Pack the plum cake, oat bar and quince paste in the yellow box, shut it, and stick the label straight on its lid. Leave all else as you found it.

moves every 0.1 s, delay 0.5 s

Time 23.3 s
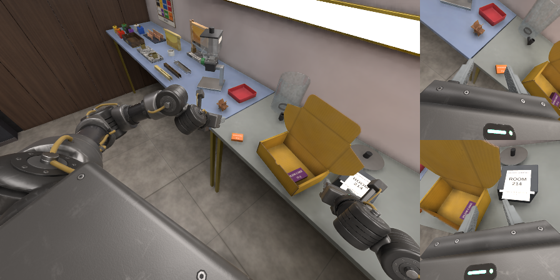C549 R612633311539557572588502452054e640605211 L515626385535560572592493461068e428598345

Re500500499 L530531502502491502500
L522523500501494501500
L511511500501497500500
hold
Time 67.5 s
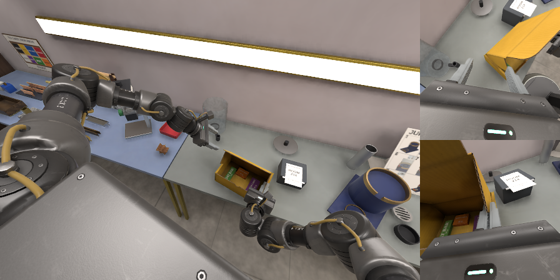C549 R569679337551530581585499447002e586610268 L516644376562578511495517402072e417563354

L537502476498514510500
L542507470498514510500
L543510467498514510500
L536511469498511508500
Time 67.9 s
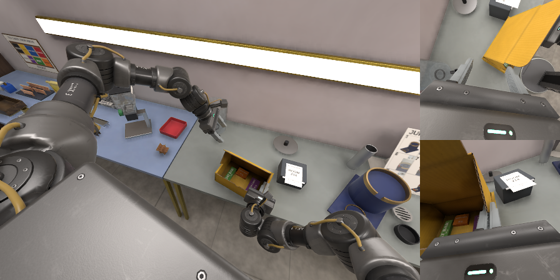C549 R569678337551530581585499447002e586610268 L523638376551586497473512404072e433554360

L523514472499508506500
L509518477500505503500
L498523482500502501500
L492527486
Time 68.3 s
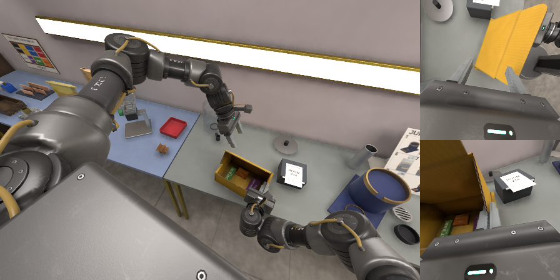C549 R569678337551530581585499447002e586610268 L539640365535592485453504412072e459551362

L492531489
L496533494
L501531502
L504529506
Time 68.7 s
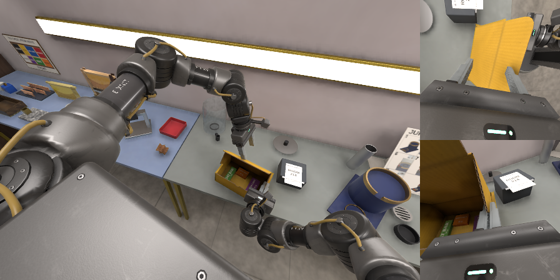C549 R569679337551529581585499447002e586610268 L545648354528594481446500416072e469555361

L505526508
L504520507500500500481
L502511505
hold
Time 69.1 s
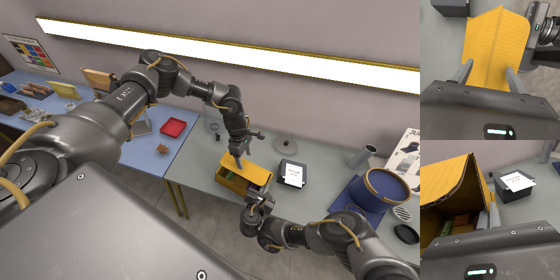C549 R569679337551528581585499447002e585610268 L544658352528594481446500416072e470563360

hold
L499501500
hold
R500500500501500500512
